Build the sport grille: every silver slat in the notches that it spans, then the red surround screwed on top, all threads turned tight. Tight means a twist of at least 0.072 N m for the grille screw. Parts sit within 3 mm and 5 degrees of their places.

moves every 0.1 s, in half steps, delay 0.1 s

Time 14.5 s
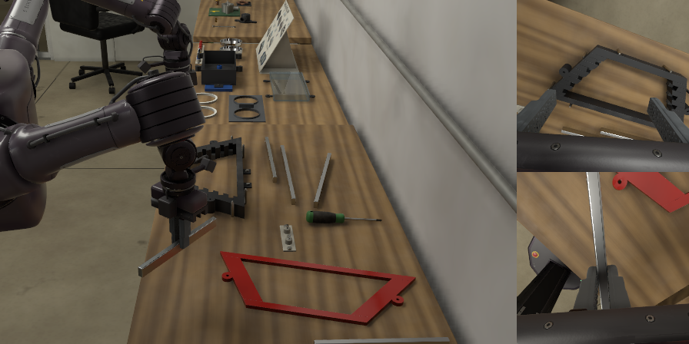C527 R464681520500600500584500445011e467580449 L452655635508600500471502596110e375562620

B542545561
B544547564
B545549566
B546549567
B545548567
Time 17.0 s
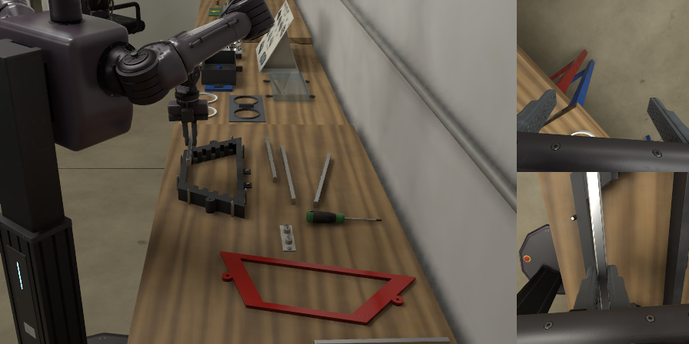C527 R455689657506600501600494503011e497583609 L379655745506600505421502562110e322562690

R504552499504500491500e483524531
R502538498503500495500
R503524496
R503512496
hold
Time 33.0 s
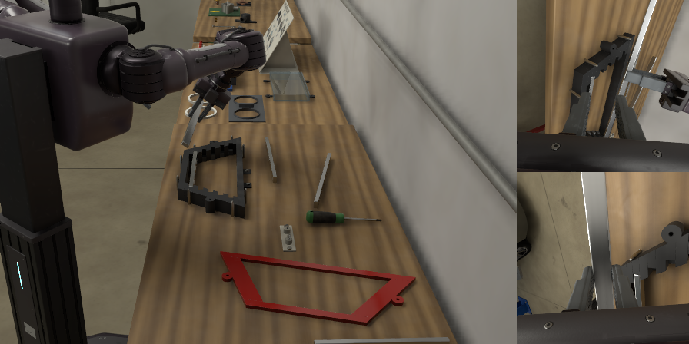C527 R451682698443582503582557497022e494606620 L424670695574567496568427510030e311579695

R431490519502502513500 L524514493516514493500
R453494511501502506500 L522514494509506496500
R477496503 L513508495
hold
hold
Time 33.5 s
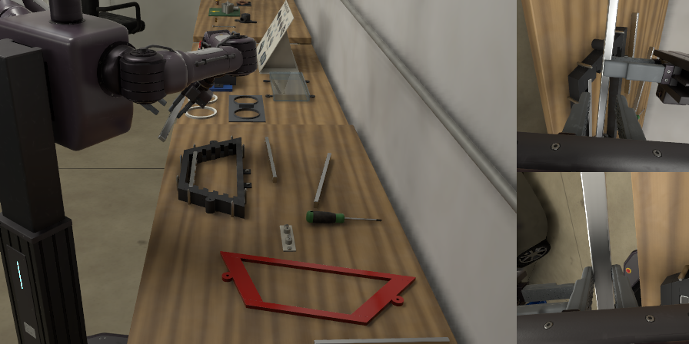C527 R437681702436577504577564496022e489610624 L430674694576564496564424496030e317581700

hold
L498498498500502500500
hold
hold
R503498496 L501498496
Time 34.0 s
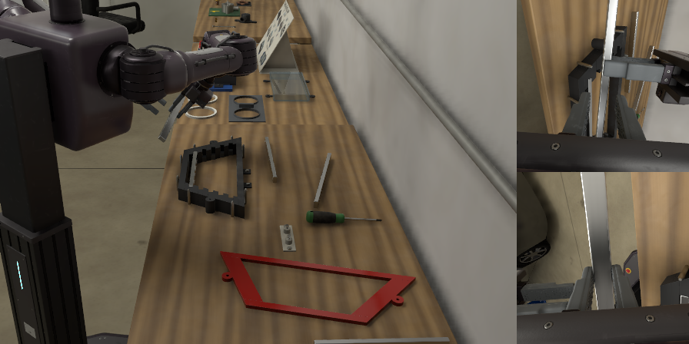C527 R437681702436577504577564496022e489611624 L429674694576564495564423496030e317581700

hold
hold
hold
L513508497502498498500
L527518497
L531524496
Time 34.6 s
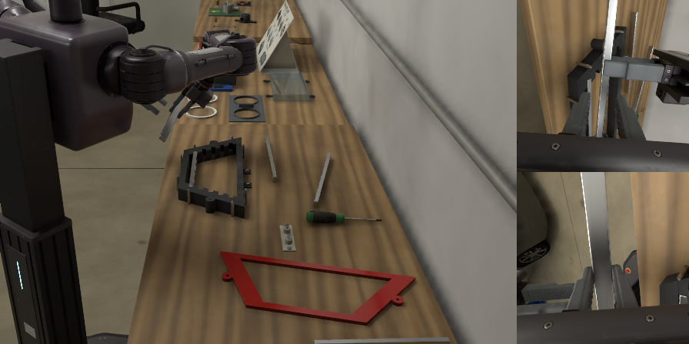C527 R437681702436577504577564496022e489610624 L431674694577564496564423496030e319581701

L529522496
L522516494
L513510495
hold
hold
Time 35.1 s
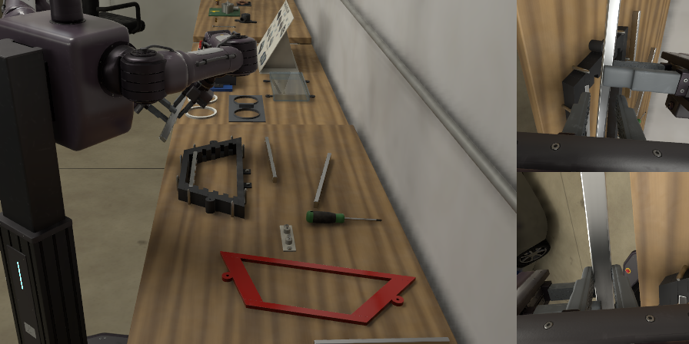C527 R438681702436577504577564496022e489610624 L438680694577564496564423496030e330583706

L500498498500500500470
hold
hold
hold
L499498496
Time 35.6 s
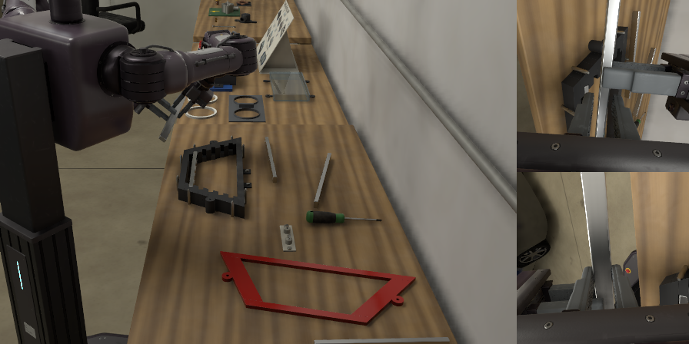C527 R438681702436577504577564496022e489610624 L438680694577564496564423496014e330583706

hold
hold
hold
R501498496500500500515
hold
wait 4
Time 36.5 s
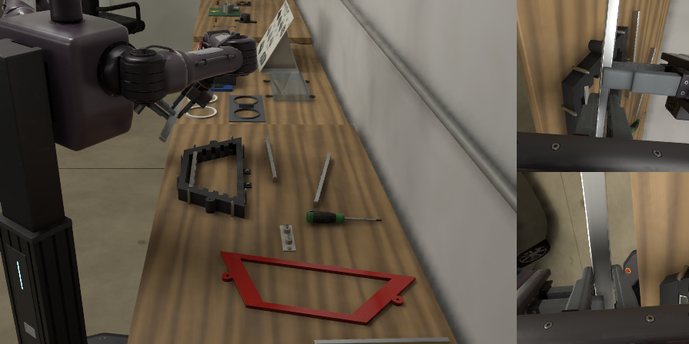C527 R438681702436577504577564496029e489610624 L438680694577564496564423496011e330583706

hold
hold
R507490495
R520476494
R537458491
R554442484
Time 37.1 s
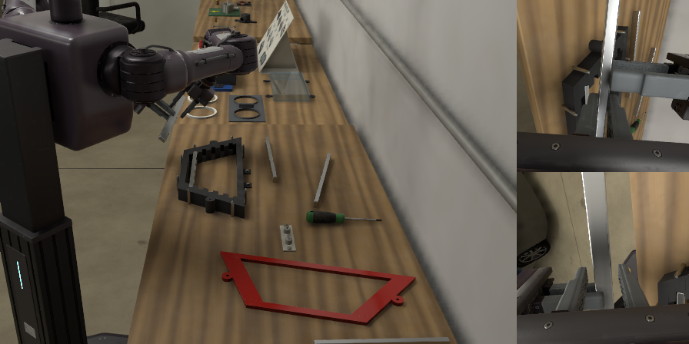C527 R440679702436577504577564496037e490609624 L438680694577564496564423496011e330583706

R569440473504504499500 L496498497500498502500
R578450457507508497500e549474441 L488500498496496507500
R583460443507510497500e558482426 L480500500493492513500
R583470435507510497500e553486419 L471500500490488518500
R579480430509510496500 L465502501487486524500
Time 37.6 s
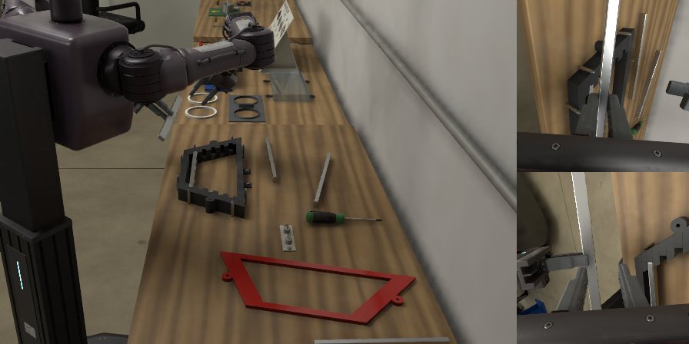C527 R459665694438578510578563494037e502602610 L435680694573568497568427501011e329581705

R578486428509510496500 L461502502485484525500
R578488428507508497540 L458500506487482526500
R578490428507508497540 L456500505488482528500
R576488428509510498540 L456502503488480528500
R578488428509510498540e511494415 L456502503490480527500
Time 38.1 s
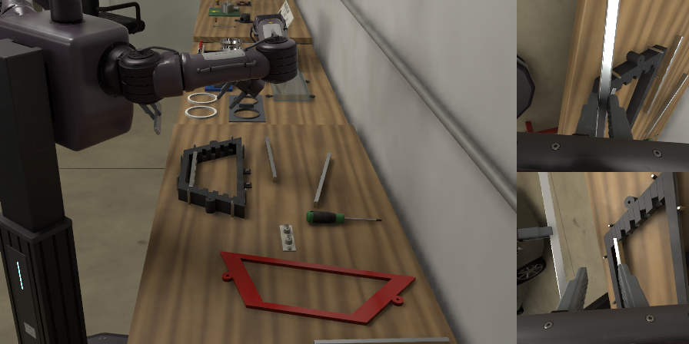C527 R481661675442579522579560492037e513602583 L424681696556583497582446521011e328574701

R578488428509510498540 L456500505492480527500
R576488428509510498530 L456498505492478527500e513488497
R576488430509510498500 L456500505492478527500e510494500
R576488430509510498500 L454500505492478527500e514494501
R578488430509510498500 L456498505495478525500e514498503
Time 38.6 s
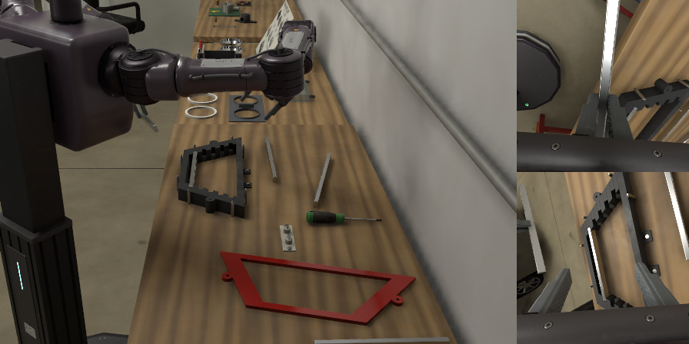C527 R503658655447577535580559489077e513602559 L413682697533594499586471542011e330569699

R578488430509510498500e489494453 L456498505497476526500e517500506
R576488430509508498500e488488461 L454500505498476528500e521498506
R573488431509508498500e488484469 L454498505499478526500e523502507
R563490439506508499500e492484480 L456498505500480522500e513504507
R548490453504506499500e495486495 L456498505499486516500
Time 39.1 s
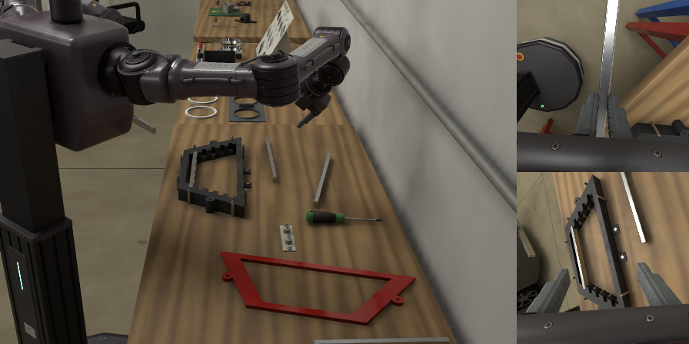C527 R525655636452575546580559487080e510600544 L401681699508600500579494561011e334568700

R528492471e499488504 L465500503500492510500
R508496489
R498498500500500500500 L494498501500500500500
hold
hold
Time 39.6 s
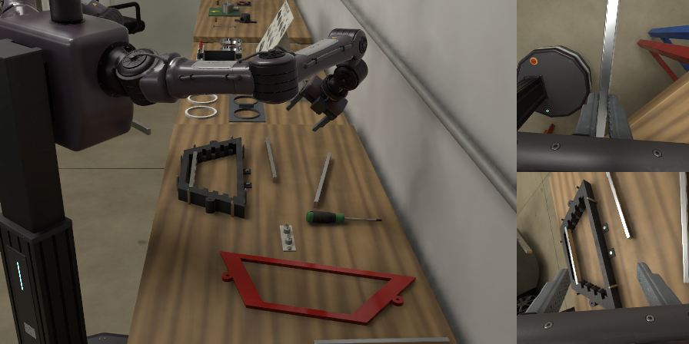C527 R532654629453573549579559486080e509598543 L394681700499600500574500567011e333569700

hold
hold
R494498501 L496500501
R492498500
R494498501
hold
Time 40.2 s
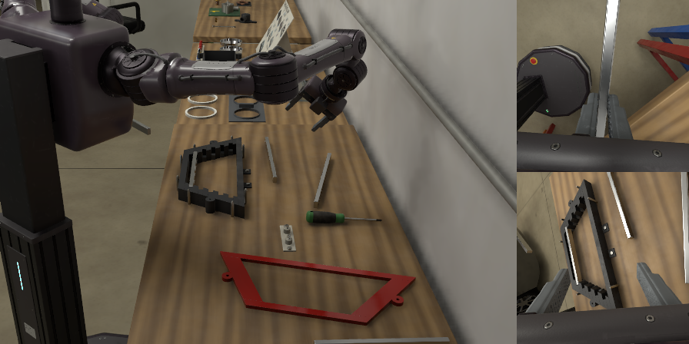C527 R532654629453573549579559486080e509598542 L394682700500600500574500567011e333569700

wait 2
B500499497
B501497488
B503495475
B504493463
R503500496 B505490452
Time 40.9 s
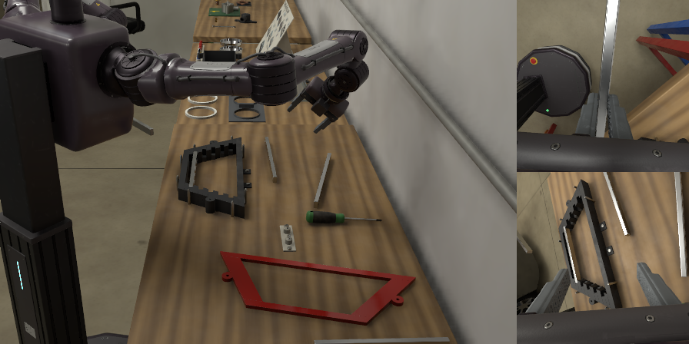C527 R534653623455574551579559483080e508598538 L399682700500600500577500564011e338569701

B506488443
B507486436
B507485431
B507484426
L496498499 B507484424
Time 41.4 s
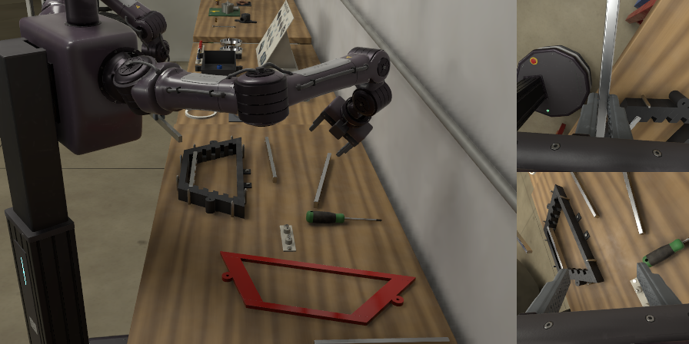C527 R545654587468574559573559466080e501598509 L431682691500600500589500546011e371569707

B507485425
B507485427
B507486432
B506487438
B505488446
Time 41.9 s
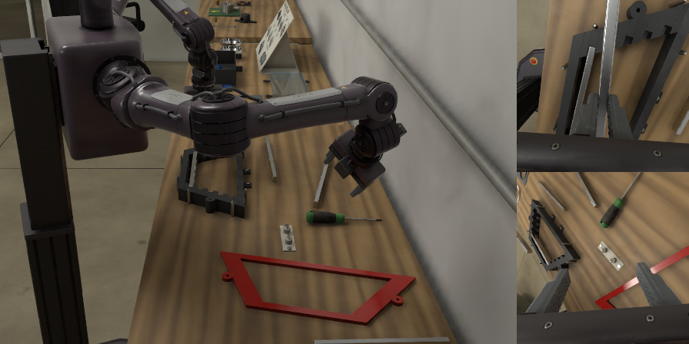C527 R547654539486573566561560447080e483598477 L467681671500600501598500519011e414569703

B504490455
B504493466
B503496478
B501498491
hold
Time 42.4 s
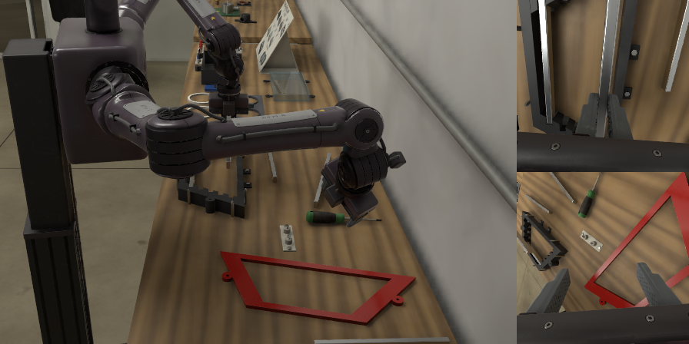C527 R542654512496573568552560439080e469598461 L483681656500600501600500503011e436569695

hold
hold
hold
hold
hold
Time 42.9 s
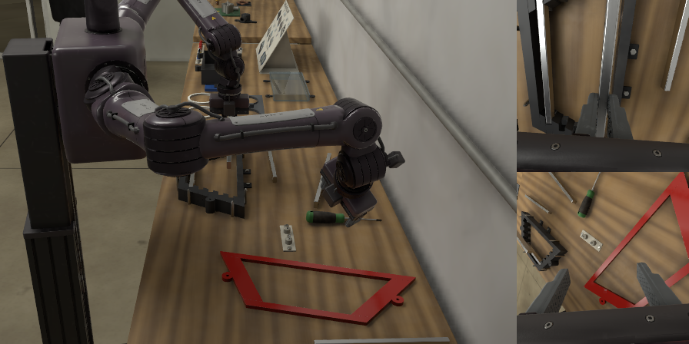C527 R542654513496574568552559438080e469598461 L483682656500600500600500503011e436569695

hold
hold
L498522502501500494500
L500546500502500488500
L500566500503500486500
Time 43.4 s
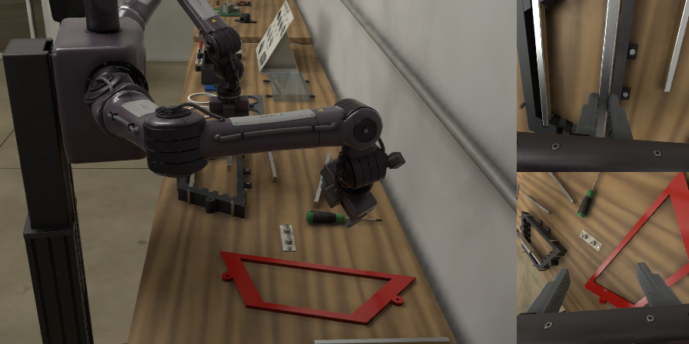C527 R542654512496573568552559438080e469598461 L484685656503600501600497503011e437570695

L500572500503500484500
L502558502502500488500
L500538502
L498516500
L498504502500500498500
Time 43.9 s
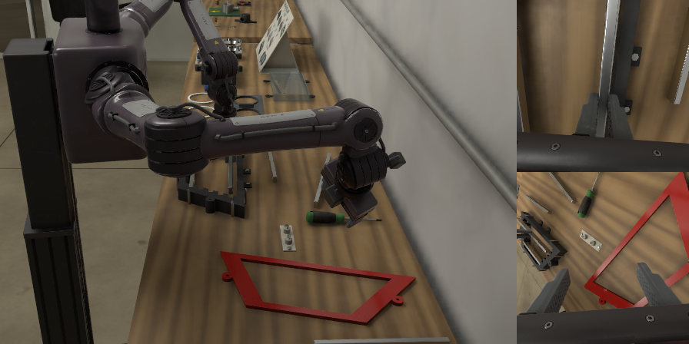C527 R542654512496574568552559438080e469598461 L484700656511599503599489503011e445577696

hold
hold
hold
L498502500498498500500
L498506500
L498508500
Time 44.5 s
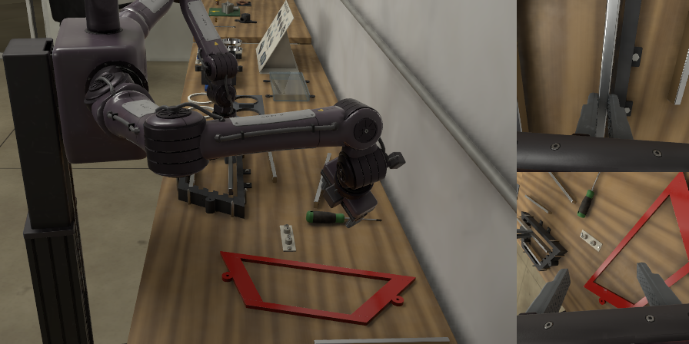C527 R542654512496573568552559438080e469598461 L485701656512599503599488503011e445578696

L498506500
L499504496
L497502495
L496502497500500500500
L498504500498500500500
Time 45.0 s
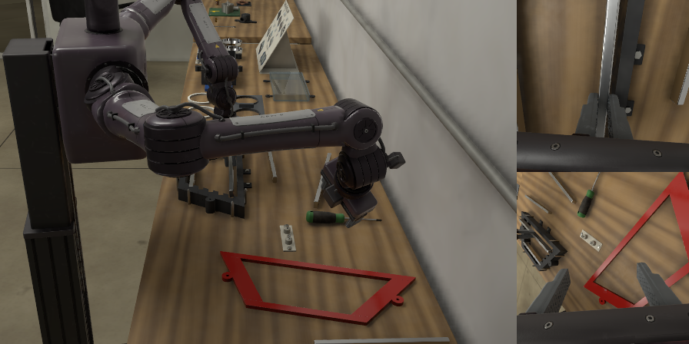C527 R542654512496573568552559438080e469598461 L485702655512599502599488504011e446579696

L495504503
hold
L493500505500500502500
L493500503499500504500
L495502503500500510500
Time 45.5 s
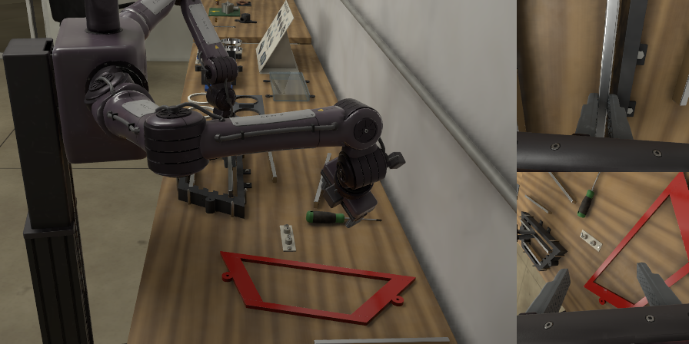C527 R542654512496573568552559438080e469598461 L484703655512599501599488503011e446580697

L497506504499500516500
L500508502499500514500
L500510502500500510500
L498508502
L497508504
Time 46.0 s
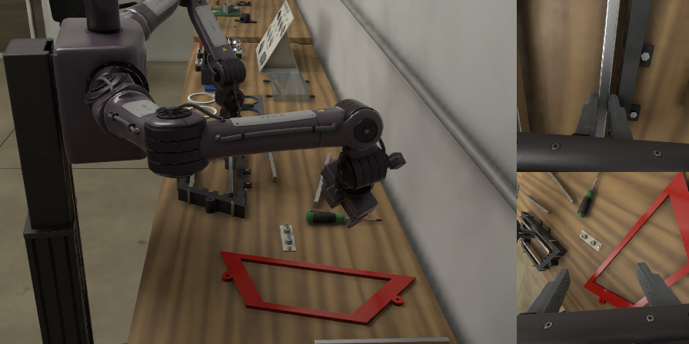C527 R542654512496573568552560438080e469598461 L484705655501600500600499504011e451580693

L497508504500500500500
L497510504
L497510504
L497508504
hold
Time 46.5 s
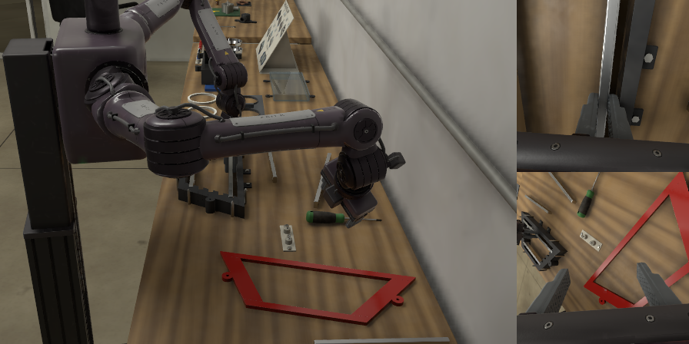C527 R542654512496573568552560438080e469598461 L484708655500600501600500503011e452582693

hold
L498500502500500500500
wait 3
L498498502
hold
hold
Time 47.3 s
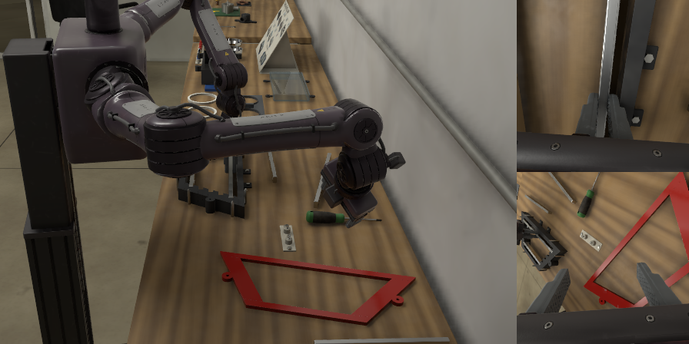C527 R542654512496573568552560438080e469598461 L484708655500600501600500503011e453582693

hold
L498500502500500500510
L498500502500500500504
hold
hold
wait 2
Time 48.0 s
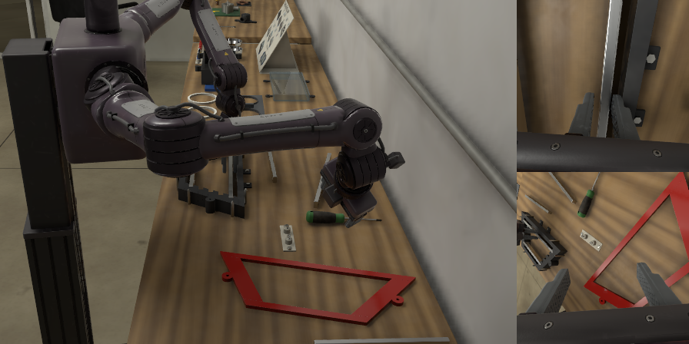C527 R542654512496573568552559438080e469598461 L484708655500600501600500503021e453582693

hold
hold
L498496500
L496482501
L497464504
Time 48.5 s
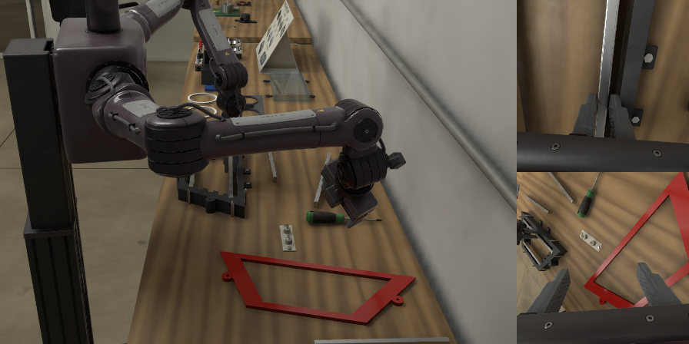C527 R542654512496573568552560438080e469598461 L484707655500600501600500503015e453582693

L499442504
L500422502498500500515
L502412500
L508414502
L524438505e484484499
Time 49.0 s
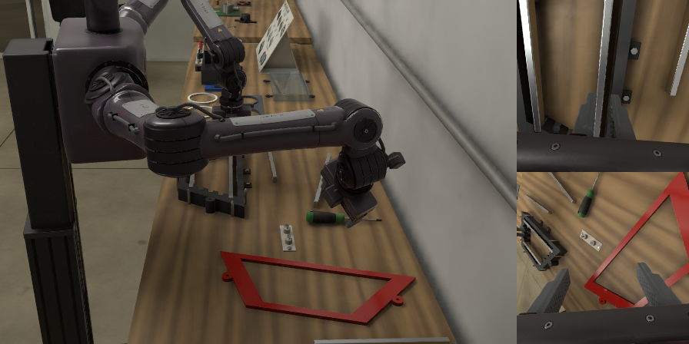C527 R542654512496573568552560438080e469598461 L485688655500600500600500503015e443573694

L533466507e506506501
L523488507e512510500
hold
hold
hold
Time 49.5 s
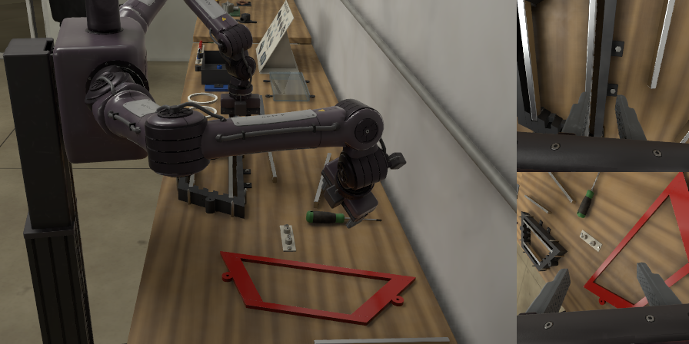C527 R543654512496574568551560438080e469598461 L491681656500600500600500504030e441571695

hold
hold
hold
hold
hold
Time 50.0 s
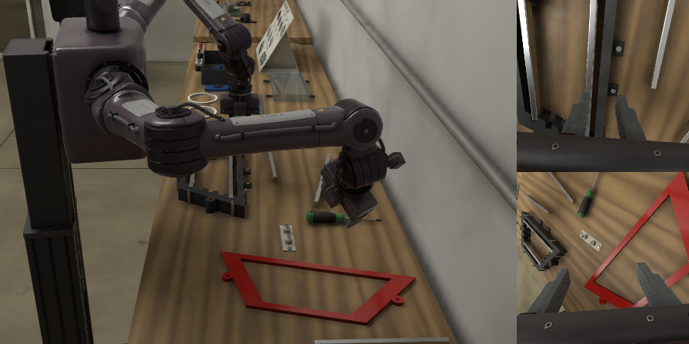C527 R542654512496573568552559438080e469598461 L491681656500600500600500504030e441571695

hold
L497496505500498498500
L499494514500496498500
L501494523500494498500
L502492531500492498500
L503488537501490496500e483496503
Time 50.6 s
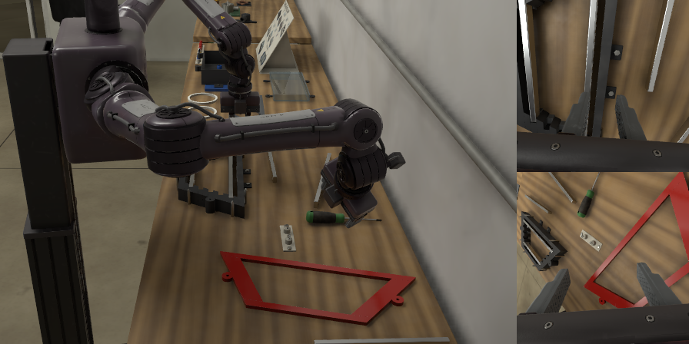C527 R542654512496573568552560438080e469598461 L491680658501600500600499506030e439571696

L503486544501488496500e476492505
L502484551501486496500e472496509
L501482557499484494500e465500511
L498482561499482494500e460502514
L494482562497480493500e458506514
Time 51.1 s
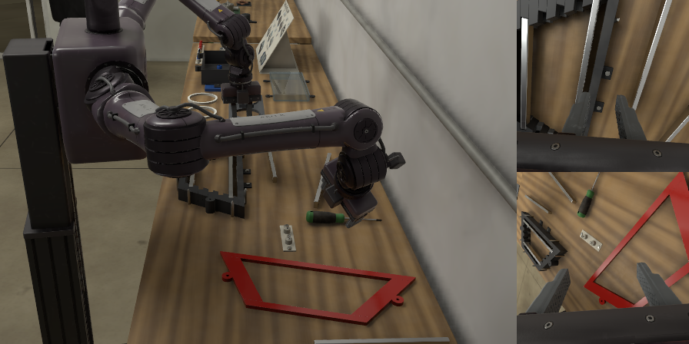C527 R542654512496573568552560438080e469598461 L493677671505600501598495519030e430571699

L491484565495478493500e454510515
L489486565493478494500e452514515
L486490560491478494500e452520515
L482496558491478494500e450526516
L481500551489480494500e452530517
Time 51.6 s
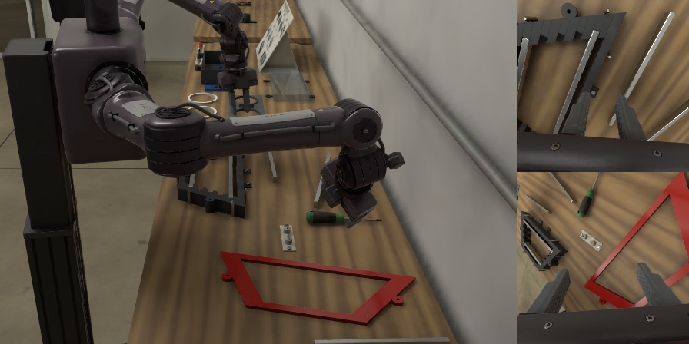C527 R542654512496573568552560438080e469598461 L491673688511599496592491539030e415574704

L481506543485480493500e456538516
L481514533481482492500e454544515
L483520521479484492500e458552514
L488526510479486494500e467558514
L493532496477490493500e477566512
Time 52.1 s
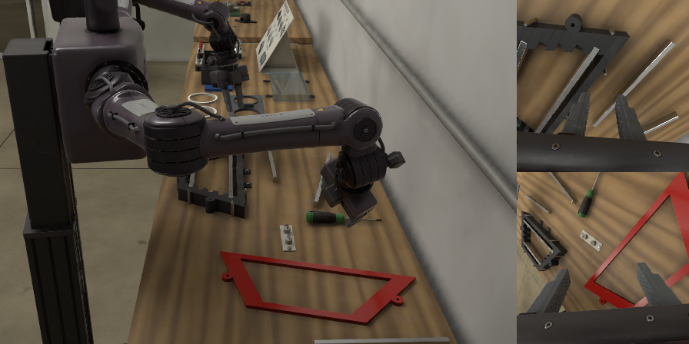C527 R542654513496573568552559438080e469598461 L487676699520597483583493556030e401587708

L500534482475494493500e486566509
L508536469475498495500e500574510
L515538456475502495500e510580510
L522536441475506493500e517580508
L530532431475510493500e528578502
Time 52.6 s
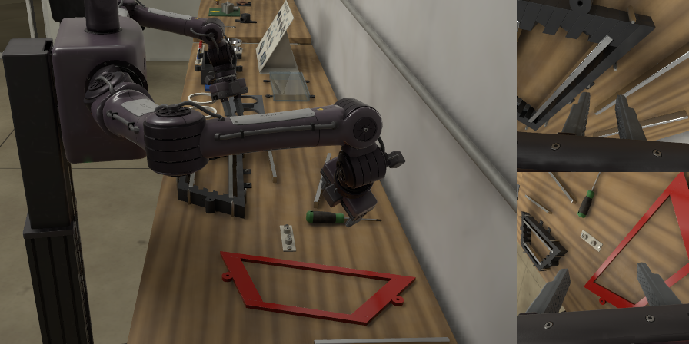C527 R542654513496574568552559438080e469598461 L489686693526589462580503560030e398605711

L536526422476514495500e543568499
L542520415479518494500e556562497
L543516409483520494500e564552495
L541510408487524495500e573544490
L541502410489526496500e580532488
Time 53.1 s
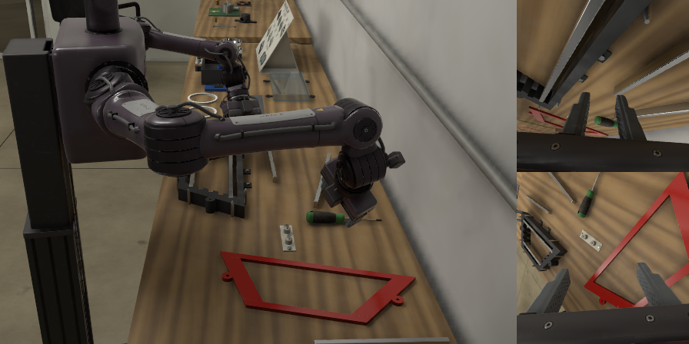C527 R542654513496574568552559438080e469598461 L499693670522577440588510546030e410622710

L539500410493528496500e583520484
L536494415497530495500e588510481
L532490423499530494500e586498479
L528490432503530495500e584486476
L526490442509530496500e583476472
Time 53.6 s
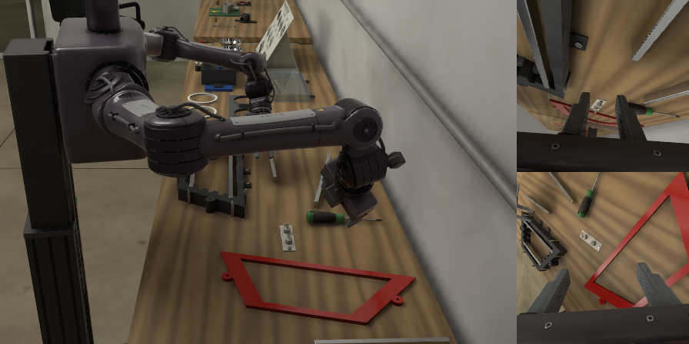C527 R542654512496574568552559438080e469598461 L510693647507573432598509520030e432626706

L524490452513528495500e582470470
L522492464515526495500e574462468
L521494478519524496500e568456465
L524496493524520495500e566454465
L526498503527518495500e561450459
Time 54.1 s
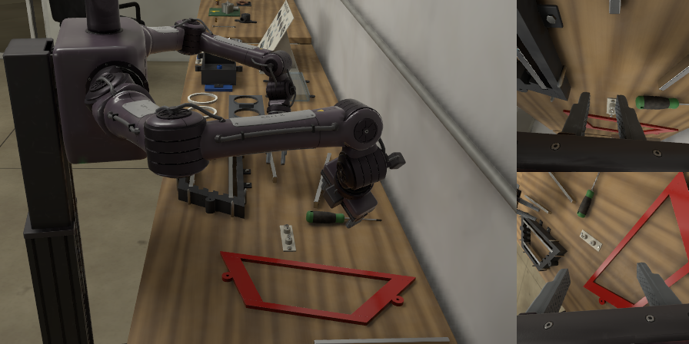C527 R542654512496573568552559438080e469598461 L517691634493581442600504494030e452617698

L525500515529514496500e552448457
L527498526530512494500e543450458
L530494535530510494500e539450461
L529492539530506494500e532456462
L530488541528504491500e528460461
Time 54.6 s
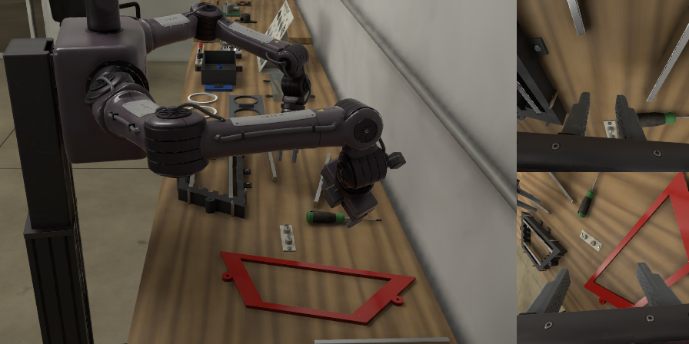C527 R542654512496573568552559438080e469598461 L526691639491594467598503481030e464603688

L528486540526504493500e524462464
L525484540524502493500e519468469
L521482537522502494500e516474471
L520482533520502494500e514476472
L517484528515500495500e511482478
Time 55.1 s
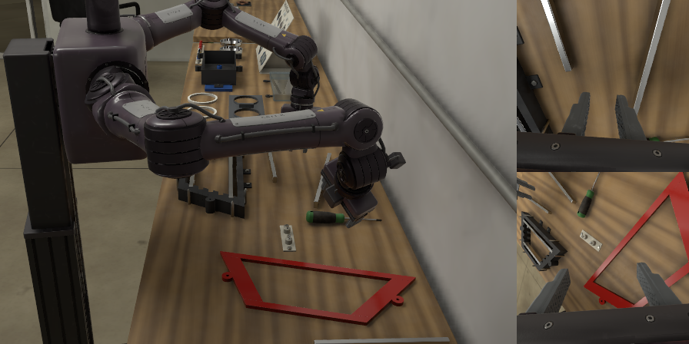C527 R542654512496573568552559438080e468598461 L534687650497599490598501478030e469592680

L512486523511500496500e510488482
L505490515507500497500e507492487
L500494508
hold
hold
